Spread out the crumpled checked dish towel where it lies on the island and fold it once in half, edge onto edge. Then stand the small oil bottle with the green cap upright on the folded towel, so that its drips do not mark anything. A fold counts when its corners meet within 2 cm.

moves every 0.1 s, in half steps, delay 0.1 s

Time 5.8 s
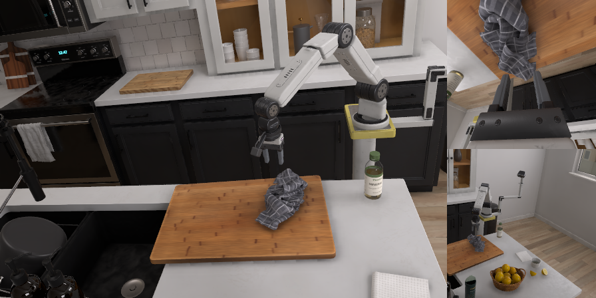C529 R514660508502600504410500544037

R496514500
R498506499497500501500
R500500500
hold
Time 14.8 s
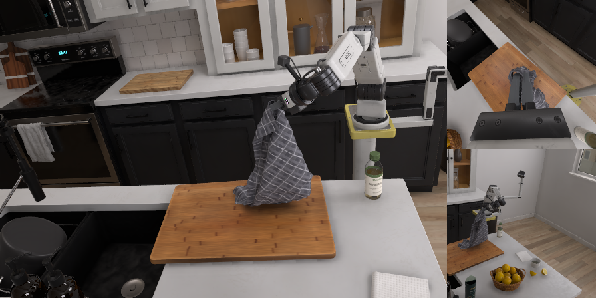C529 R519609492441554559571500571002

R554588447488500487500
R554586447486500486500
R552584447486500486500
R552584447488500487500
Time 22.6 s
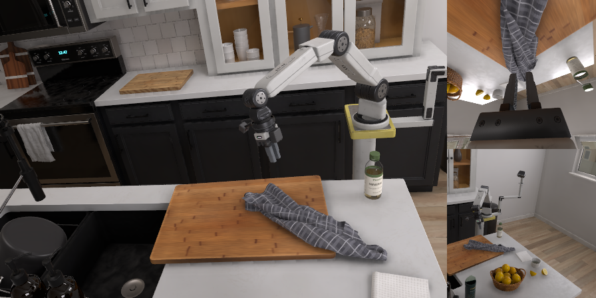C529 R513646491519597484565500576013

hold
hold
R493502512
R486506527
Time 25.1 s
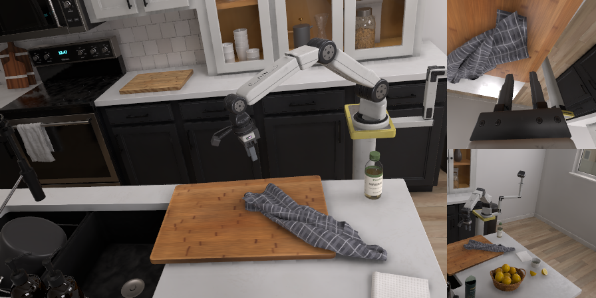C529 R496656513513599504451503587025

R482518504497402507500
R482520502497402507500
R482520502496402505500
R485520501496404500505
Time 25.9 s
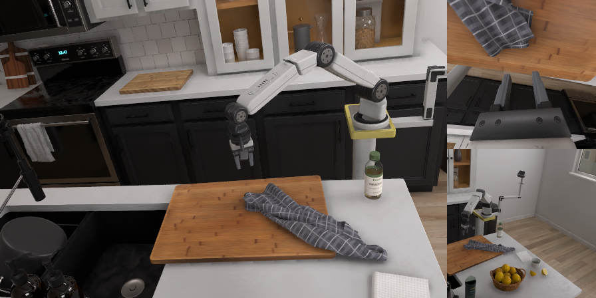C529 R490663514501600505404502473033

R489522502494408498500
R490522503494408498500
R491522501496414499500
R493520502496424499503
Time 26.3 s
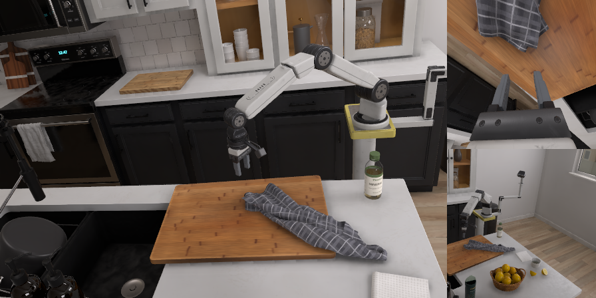C529 R487669515500600502448501414038

R494514500496442499500
R496508500498460499500
R498504499500476500500
hold
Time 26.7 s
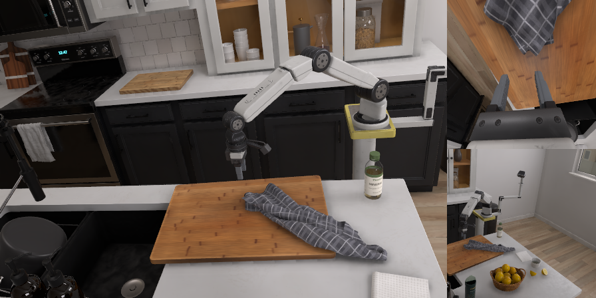C529 R486671515500600500478500402041

hold
R501508492
R504518482
R507526470
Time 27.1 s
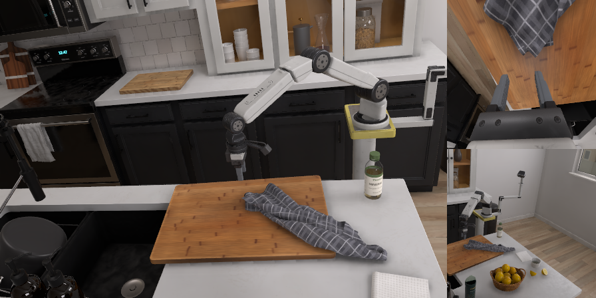C529 R487673513500600500479500402041

R507530464
R507528470
R506518479
R502508490
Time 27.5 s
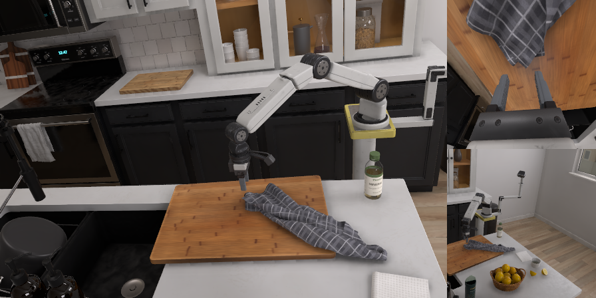C529 R488678507500600500479500402041

R500504496
hold
hold
R498510499500500500497
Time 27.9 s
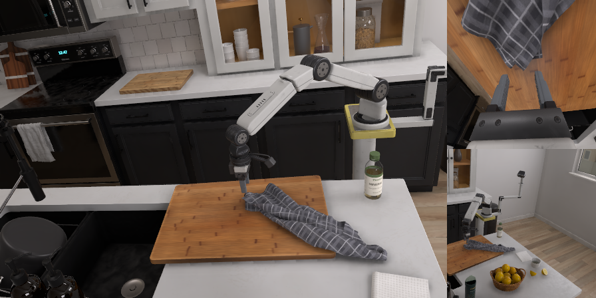C529 R488679506500600500479500402041

R494524498500500500494
R492536499
R492542499
R494542498
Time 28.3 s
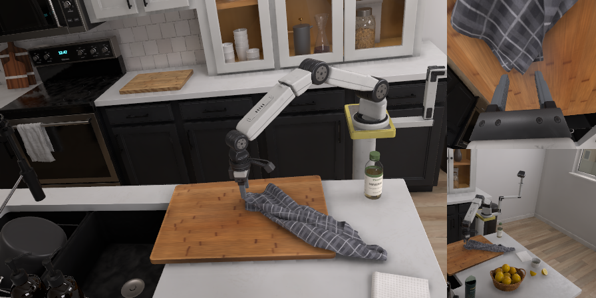C529 R487686506500600500479500402035

R498540499
R500532500
R500524500500500500488
R500514500500498500500
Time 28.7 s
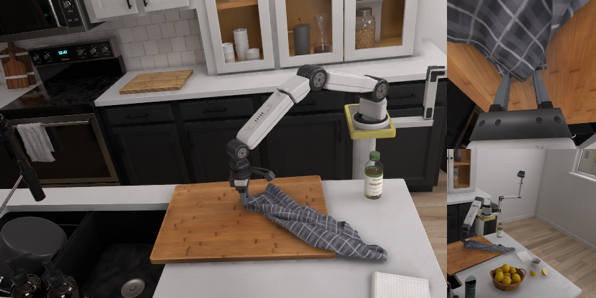C529 R486693506500600500479500402023

R500506500500496500490
R500500500500498500500
R500500500500502500493
R498500499500502500493
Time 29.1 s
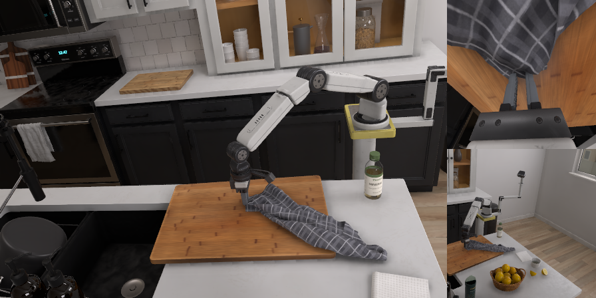C529 R486693506500600500480500402004

R498500499500498500495
R500500500500500500500
R502498501
R502490501500502500500
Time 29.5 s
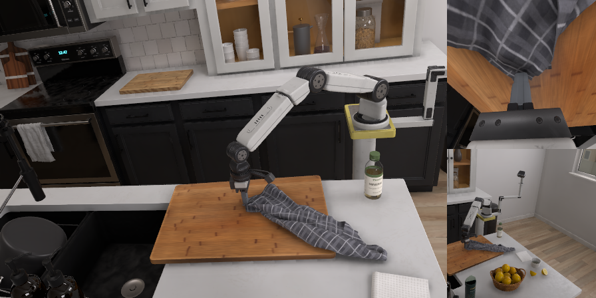C529 R486693506500600500480500402000

R503480499
R503470499
R504466500
R504470500
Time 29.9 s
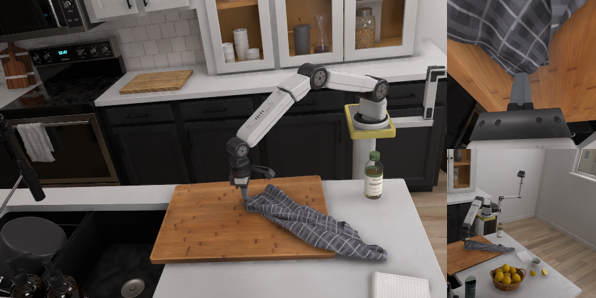C529 R487688506500600500479500402000

R503478499
hold
R500496500
hold
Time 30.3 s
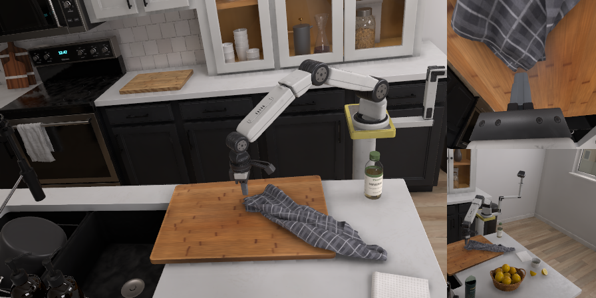C529 R487685505500600500479500402000

hold
R494496487500500500525
R488494474500500500540
R486492469500500500537
R487494472
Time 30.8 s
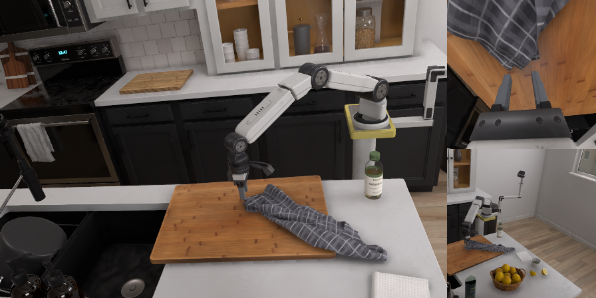C529 R485683501500600500479500402047

R492496482
hold
hold
hold
R501502498500492500500
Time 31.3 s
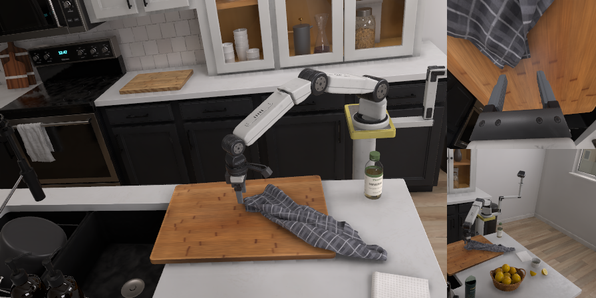C529 R484683499500600500479500402048

R500504496500482500496
R501508492500470500500
R502510488500458500497
R503512486498448499500
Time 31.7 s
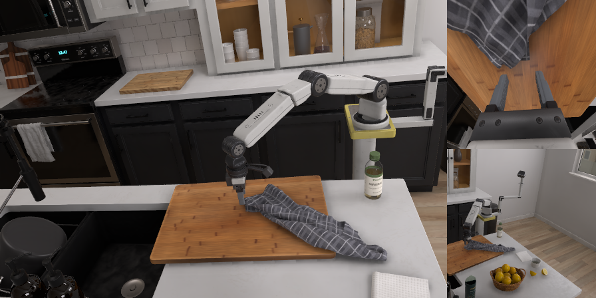C529 R485684497500600500500500400041

R503512486498444499500
R502512488500450500500
R502512490499460502500
R500518494499474502500
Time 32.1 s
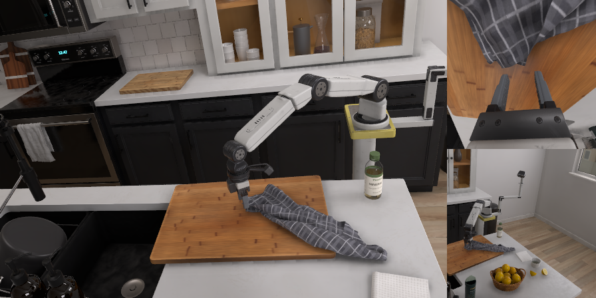C529 R485687495500600500533500405041

R501524496500488500497
R501530498
R503530499
R509520503
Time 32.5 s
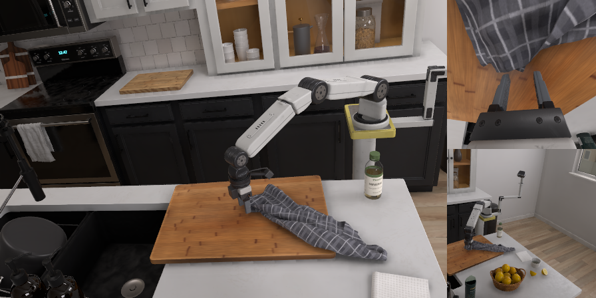C529 R485692494500600500541500409038

R516510508
R514508507
R511512504
R506510502
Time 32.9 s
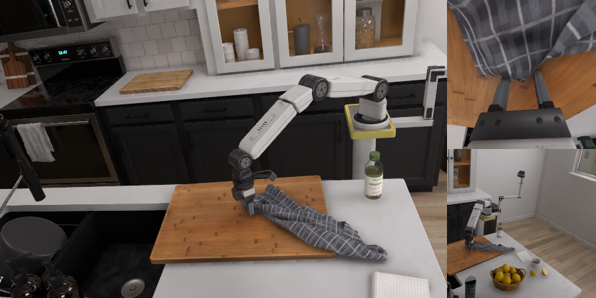C529 R488695495500600500541500409038

hold
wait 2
R502504501501502498488
R502504501501504498475
R500504500500502500500
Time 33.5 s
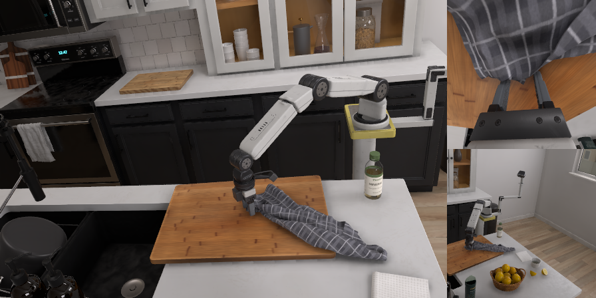C529 R488695496500600500539500408016

R500504500500498500492
R502504501500500500494
hold
R500504500500500500495
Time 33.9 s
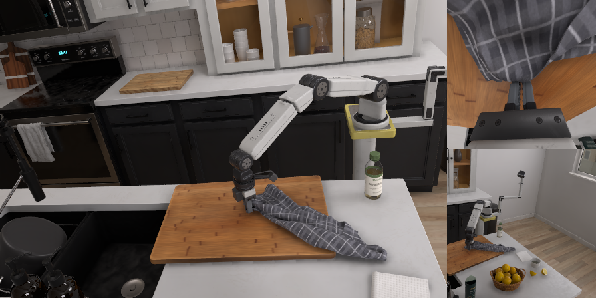C529 R488695496500600500539500408004

R500502500501498498500
R498490499
R494474498
R487452495
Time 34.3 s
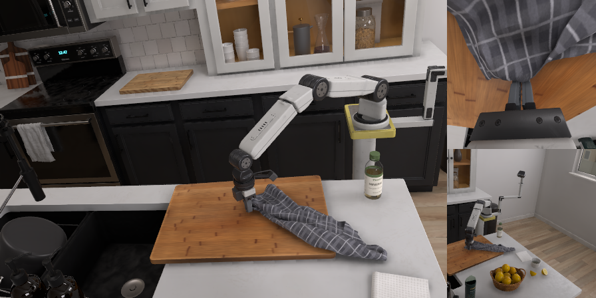C529 R488694495500600501540500408002

R485442494
R487450495
R491466497
R496482499
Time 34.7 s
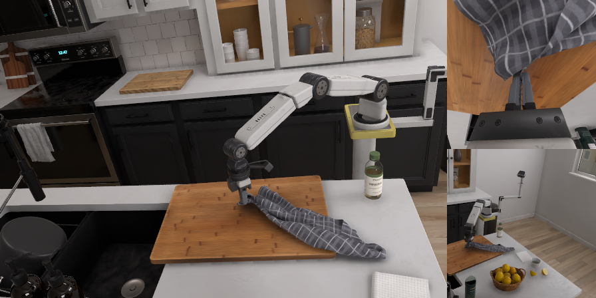C529 R485683494500600500540500408002

hold
hold
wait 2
R499484504498504506500
R497464509495512513500
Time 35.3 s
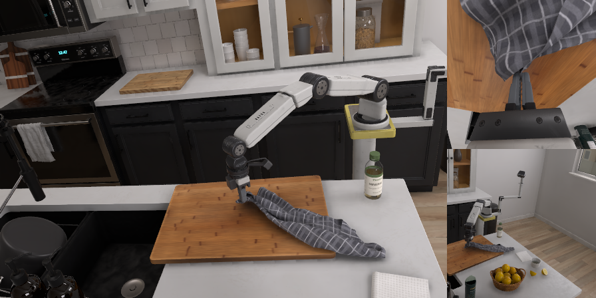C529 R485682494500600500540500408002

R496440516493522523500
R495422524493530530500
R493404530493536536500
R491396535494540538500
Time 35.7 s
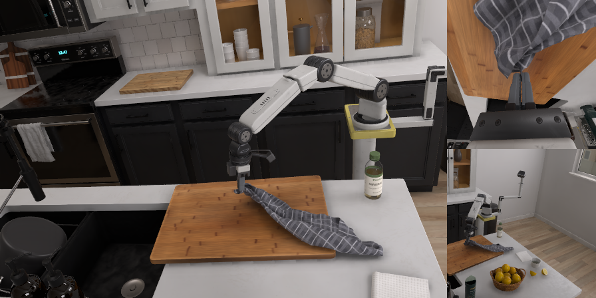C529 R484670497485599497526501403002

R492392538500542540500
R493392542504544540500
R495392543506544541500
R494392545506544541500
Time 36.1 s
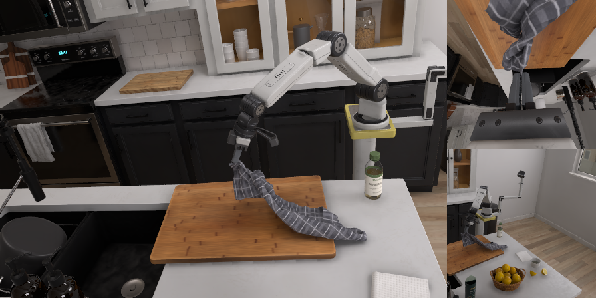C529 R483648506457590505495503400002

R495400543507542539500
R497414537505536532500
R498436527504526525500
R497458518503518516500
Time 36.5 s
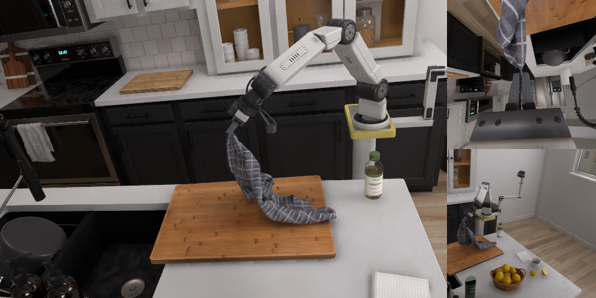C529 R482627514438575524465502406002

R499480508502510507500
R499494502501504503500
R500500500
hold
